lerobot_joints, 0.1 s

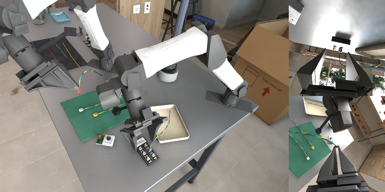R joints -6 22 80 74 42 46, 426 -190 193, 12 73 -67, 73 39 56, 9. L joints 48 51 56 83 133 107, 424 23 34, 43 55 -72, -81 59 -3, 64. Camera 736 92 533, -71 -19 -68, -33 94 9
{"right_j1.pos": -6.1, "right_j2.pos": 22.1, "right_j3.pos": 79.6, "right_j4.pos": 74.4, "right_j5.pos": 41.9, "right_j6.pos": 46.1, "right_grip.pos": 12, "left_j1.pos": 48.1, "left_j2.pos": 50.6, "left_j3.pos": 56.2, "left_j4.pos": 83.2, "left_j5.pos": 133.4, "left_j6.pos": 106.8, "left_grip.pos": 85}

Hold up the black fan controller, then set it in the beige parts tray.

{"right_j1.pos": -6.1, "right_j2.pos": 22.1, "right_j3.pos": 79.6, "right_j4.pos": 74.4, "right_j5.pos": 41.9, "right_j6.pos": 46.1, "right_grip.pos": 0, "left_j1.pos": 47.5, "left_j2.pos": 52.5, "left_j3.pos": 55.7, "left_j4.pos": 83.2, "left_j5.pos": 133.2, "left_j6.pos": 107.3, "left_grip.pos": 85}
